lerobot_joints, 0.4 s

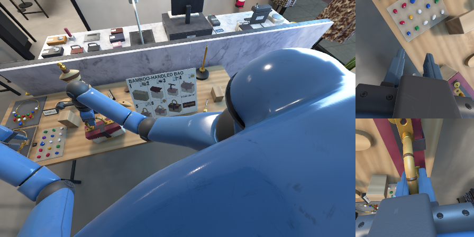R joints -27 42 71 13 -102 136, 610 111 1053, 7 29 -96, -97 25 1, 17. L joints 16 38 93 0 -110 8, 654 380 1122, 35 10 -93, 39 -92 5, 36. Torso joints 750. Base. Head -39 61. Camera 82 -41 1658, 38 -30 -87, -63 -78 0
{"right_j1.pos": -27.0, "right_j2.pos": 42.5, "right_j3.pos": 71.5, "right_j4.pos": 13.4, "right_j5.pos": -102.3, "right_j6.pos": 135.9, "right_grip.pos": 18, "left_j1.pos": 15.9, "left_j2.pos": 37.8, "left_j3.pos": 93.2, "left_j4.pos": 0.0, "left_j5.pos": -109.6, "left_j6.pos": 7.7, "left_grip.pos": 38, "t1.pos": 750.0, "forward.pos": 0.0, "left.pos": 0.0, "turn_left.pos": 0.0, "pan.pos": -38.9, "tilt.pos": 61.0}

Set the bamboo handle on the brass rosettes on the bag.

{"right_j1.pos": -26.0, "right_j2.pos": 43.7, "right_j3.pos": 66.7, "right_j4.pos": 13.3, "right_j5.pos": -98.9, "right_j6.pos": 134.2, "right_grip.pos": 0, "left_j1.pos": 15.9, "left_j2.pos": 37.8, "left_j3.pos": 93.2, "left_j4.pos": 0.0, "left_j5.pos": -109.6, "left_j6.pos": 7.7, "left_grip.pos": 38, "t1.pos": 750.0, "forward.pos": 0.0, "left.pos": 0.0, "turn_left.pos": 0.0, "pan.pos": -38.9, "tilt.pos": 61.0}
